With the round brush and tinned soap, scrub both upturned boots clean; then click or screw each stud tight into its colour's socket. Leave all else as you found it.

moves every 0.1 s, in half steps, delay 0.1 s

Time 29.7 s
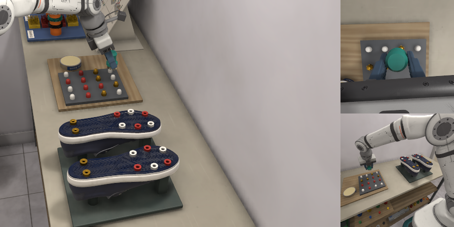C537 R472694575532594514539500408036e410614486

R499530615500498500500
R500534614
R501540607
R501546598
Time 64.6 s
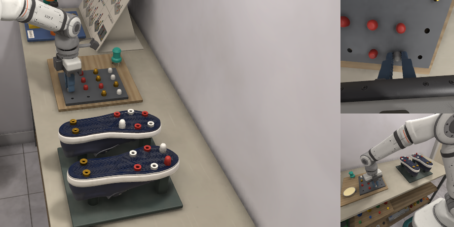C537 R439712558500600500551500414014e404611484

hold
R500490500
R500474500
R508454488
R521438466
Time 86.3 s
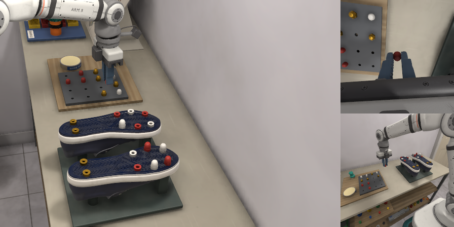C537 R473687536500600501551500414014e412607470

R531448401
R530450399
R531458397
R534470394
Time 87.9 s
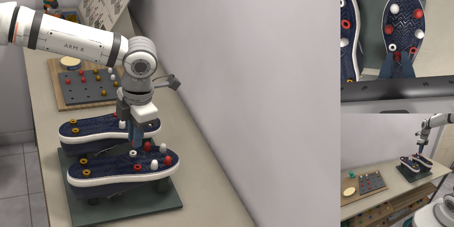C537 R499674450500600501551501414014e408601441

R508512475
hold
hold
hold
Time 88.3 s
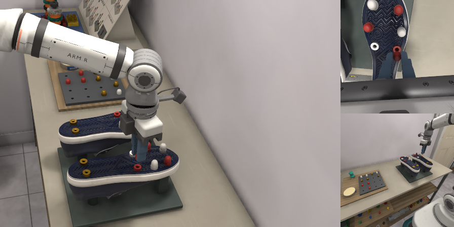C537 R501676443500600500551500414014e410602440

R500500500
R500502500
R500512500
R500524500
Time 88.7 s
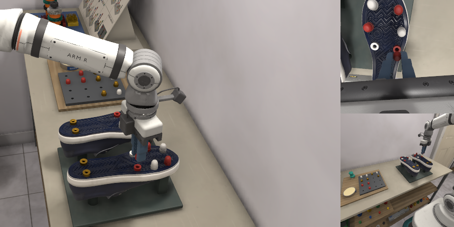C537 R501676443500600500551500414014e410602440

R500526500
R500522500
R500516500
R499516502
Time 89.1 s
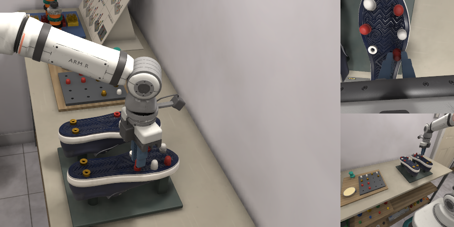C537 R502681443500600500551500414014e411602440

R499516502
R500522500
R500524500
R500530500
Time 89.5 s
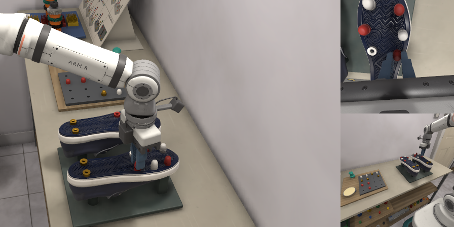C537 R501682443501600500551500414014e411602440

R500532500
R502528501
R502514501
R502500501
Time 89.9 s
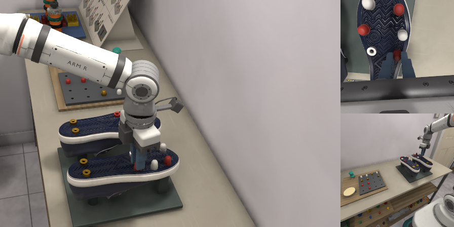C537 R501682443501600500551499414014e411602440

R500498500
hold
hold
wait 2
R502496501
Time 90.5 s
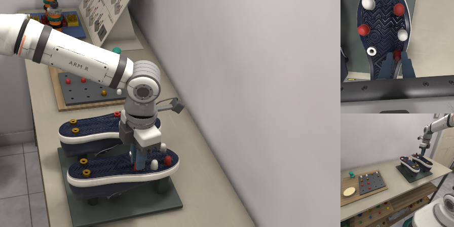C537 R501682443500600500551500414014e411602440

hold
hold
R500500500
hold
hold
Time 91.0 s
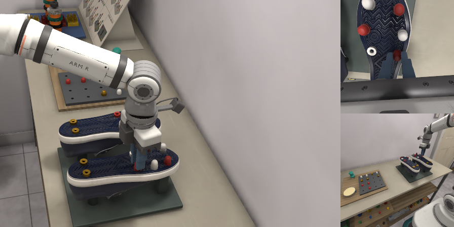C537 R501682443500600500551500414014e411602440

hold
R500500500500500500514
hold
hold
hold
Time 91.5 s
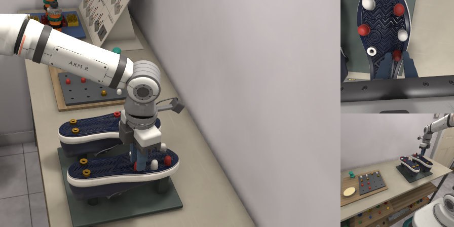C537 R501682443500600500551500414024e411602440

R500498500
R500480500
R501460503
R495452533
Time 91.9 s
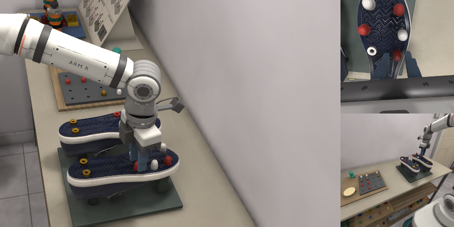C537 R501681443500600500551500414028e411602440

R485464571
R476480602
R473494614
R473500618
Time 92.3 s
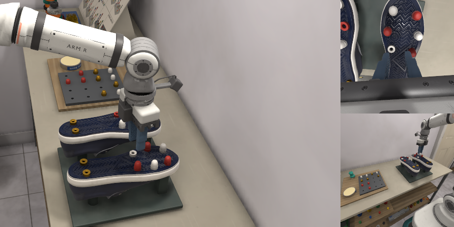C537 R499674455500600500551500414028e408601443

R475502619
R475502619
R473504618
R473504618
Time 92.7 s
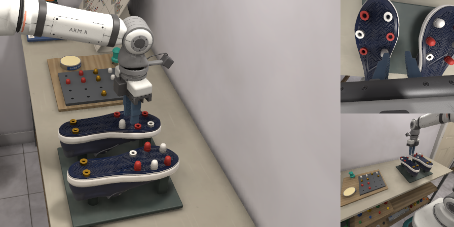C537 R494674479500600499551500414028e408601448

R473504618
R475506619
R473512618
R474522616
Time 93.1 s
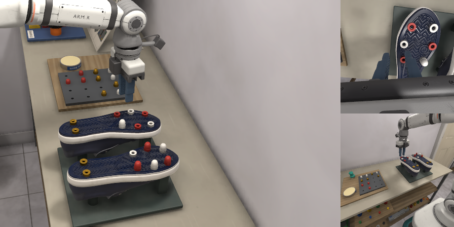C537 R488675503500600499551499414028e410603456

R475530615
R476536613503500499500
R476538613
R474540612
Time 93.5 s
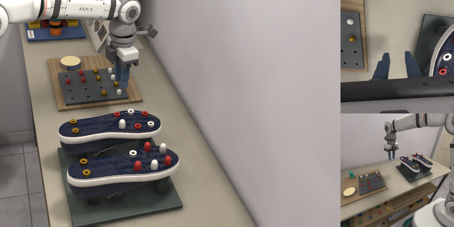C537 R483680526500600499551500414028e414607466

R476540613
R475540610
R475538610
R474538612
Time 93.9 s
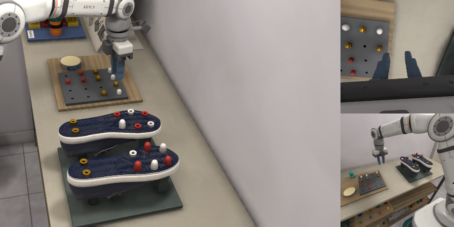C537 R478688549500600500551500414028e418613480

R476540613
R474540612
R475540610
R476538604
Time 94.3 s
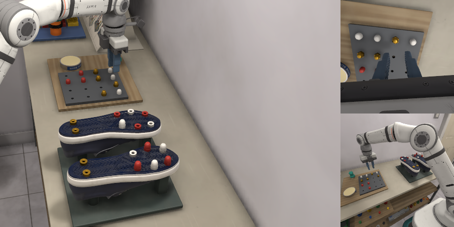C537 R473696572500600500551500414028e422625496

R478536594
R484530568
R491526540
R498516517
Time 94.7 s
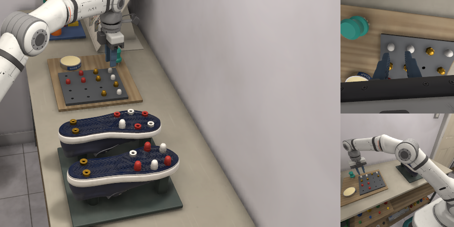C537 R469704591500600500551500414028e423639510

hold
hold
hold
hold
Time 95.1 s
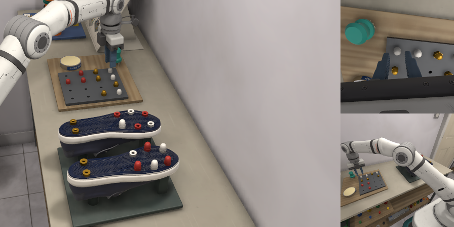C537 R468706593500600500551500414028e423642512

R500516500
R500532500
R502536501
R500524500
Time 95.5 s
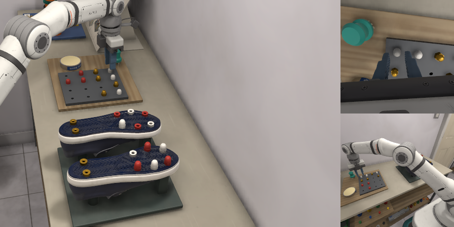C537 R468709593500600500551500414028e424642512

R500512500
hold
hold
hold
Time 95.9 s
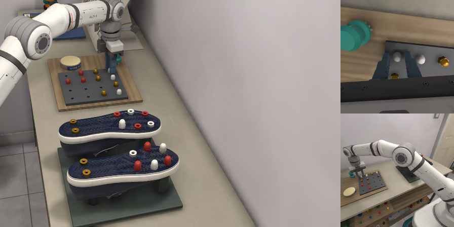C537 R469712593500600500551500414028e424642512

R500500500500500500472
hold
hold
hold
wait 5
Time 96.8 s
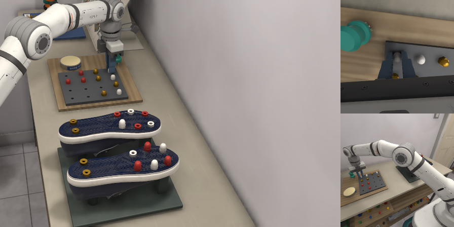C537 R469712593500600500551500414015e424643512

hold
R500490500
R500474500
R503456486
R509444460
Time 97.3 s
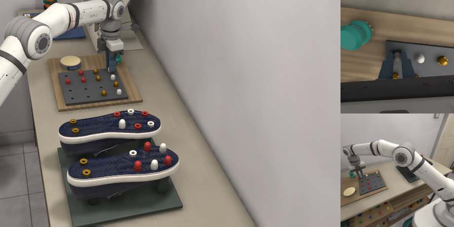C537 R469710593500600500551500414014e424642512

R515442429
R520448410
R521456399
R523458395
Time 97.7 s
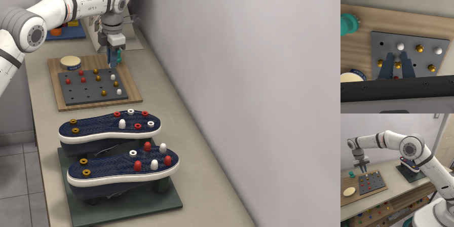C537 R471700581500600501551500414014e422631502

R523458395
R523458395
R523458395
R522458397
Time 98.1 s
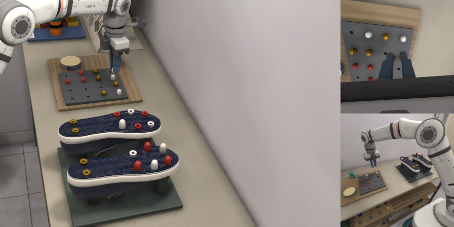C537 R476691560500600501551501414014e420618487

R522460397
R523460395
R523458395
R523458395
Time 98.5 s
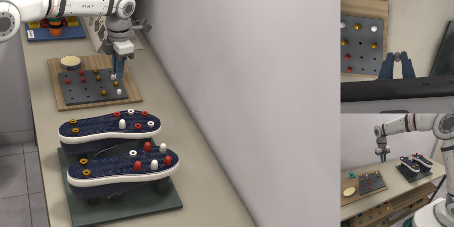C537 R480683539500600501551501414014e416610473

R523460395
R524462393
R524468393
R524478392
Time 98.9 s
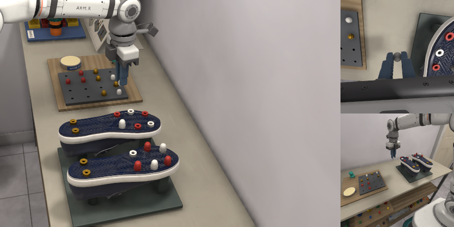C537 R485675517500600501551501414014e412604461

R523490389
R523498389
R523500389
R525502390
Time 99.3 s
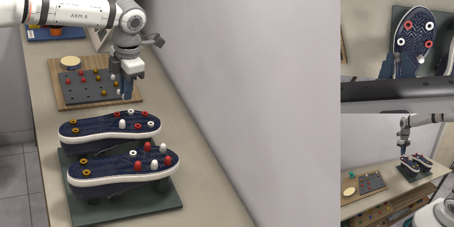C537 R489672495500600501551501414014e408602452

R526502388
R524502387497500501500
R522502393
R520504401
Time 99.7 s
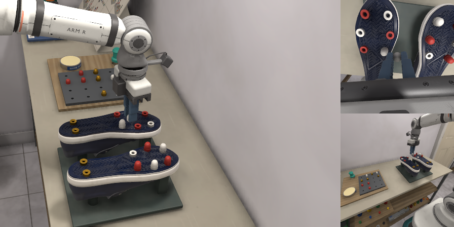C537 R494673473500600501551501414014e407601446

R518508422
R511512450
R505512476
hold
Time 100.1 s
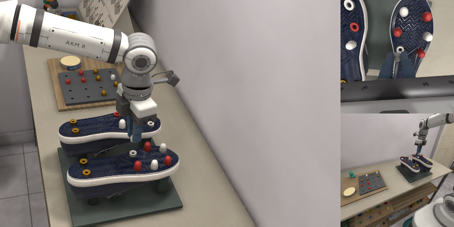C537 R498674456500600500551501414014e408601443

hold
hold
hold
hold
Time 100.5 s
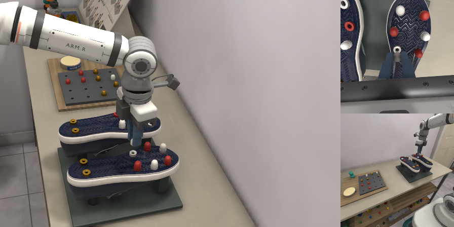C537 R498675455500600500551500414014e408601443

R500514500
R500526500
R500528500
R500520500
R500516500
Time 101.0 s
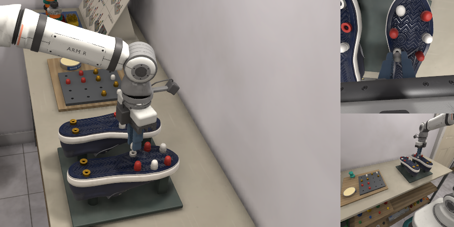C537 R498679455500600500551500414014e408601443

R500516500
R500518500
R500520500
R500526500
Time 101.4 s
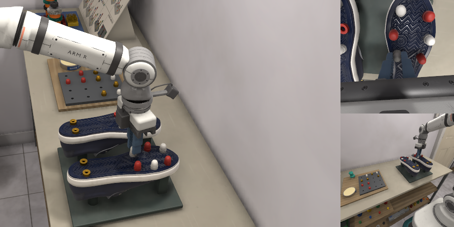C537 R498682455500600500551500414014e409601443

R500526500
R500528500
R500524500
R500512500
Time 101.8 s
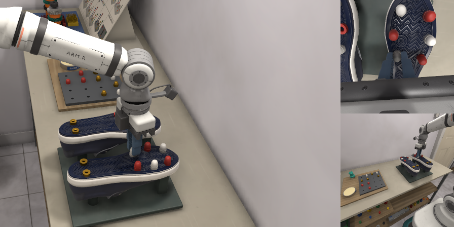C537 R498682455501600500551500414014e409601443

R500498500
R500496500
R500494500
hold
hold
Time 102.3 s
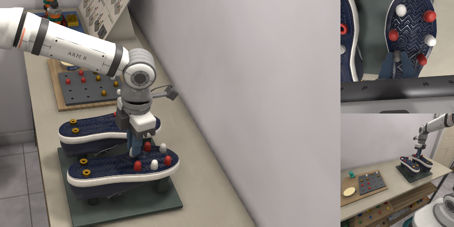C537 R498682455500600500551500414014e409601443

R500500500
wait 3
R500500500500500500514
hold
hold
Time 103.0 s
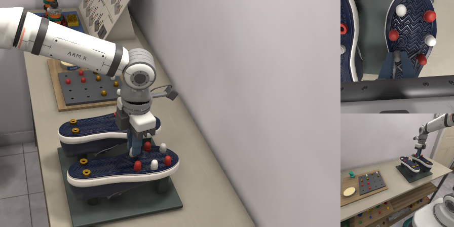C537 R498682455500600500551500414014e409601443

hold
R500492500
R500470500
R497454514
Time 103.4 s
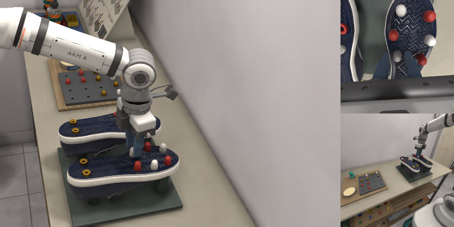C537 R498682455500600500551500414028e409601443

R492456547
R487470581
R483488603
R479498610
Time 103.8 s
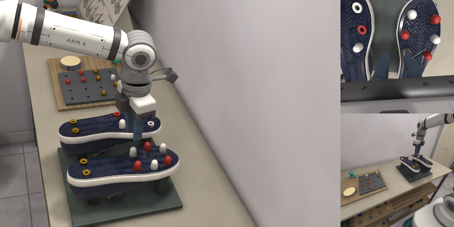C537 R497674464500600500551500414028e407601444

R479504615
R480504613
R480504613
R480504613
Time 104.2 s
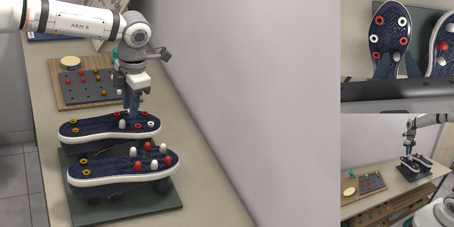C537 R493674486500600500551500414028e409602450

R480508613
R481518611
R481532607
R482544605
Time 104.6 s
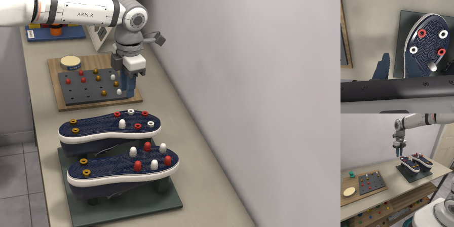C537 R489676509500600499551500414028e412604459

R482554600
R483556598
R482556596
R483556598
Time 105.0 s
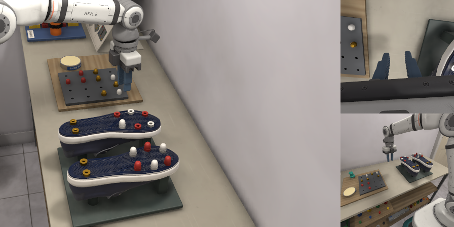C537 R485686530500600499551500414028e417609470

R483558598
R483556594
R484552588
R487546572
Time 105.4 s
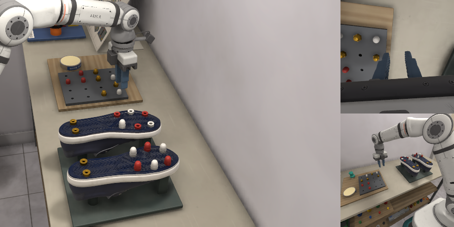C537 R482698549500600499551500414028e422616483

R492538547
R496524522
R498510508
hold
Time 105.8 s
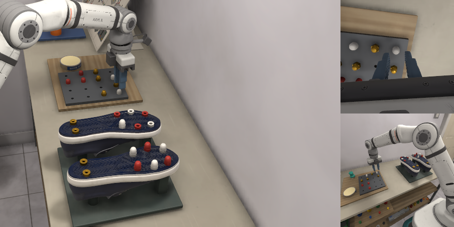C537 R480705560500600499551500414028e424622490

hold
hold
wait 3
R498500499
hold
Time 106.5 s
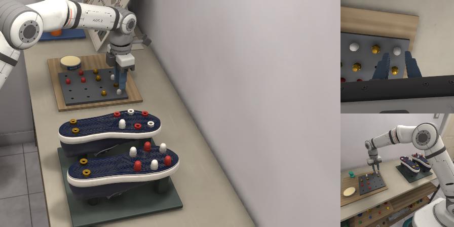C537 R480706560500600500551500414028e424622491

hold
R500500500
hold
R500502500
R500514500
R500530500
R500534500
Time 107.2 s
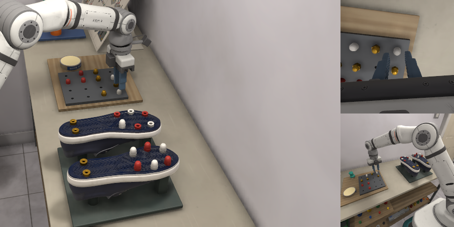C537 R480707560500600500551500414028e424622491

R500526500
R498512499
hold
R500500500
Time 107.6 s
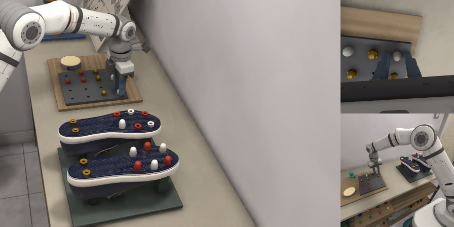C537 R480712560500600500551500414028e425624492

hold
hold
R500500500500500500472
hold
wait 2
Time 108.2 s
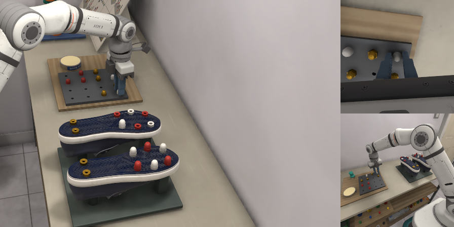C537 R480712560500600500551500414015e425624492

hold
hold
R500494500
R500478500
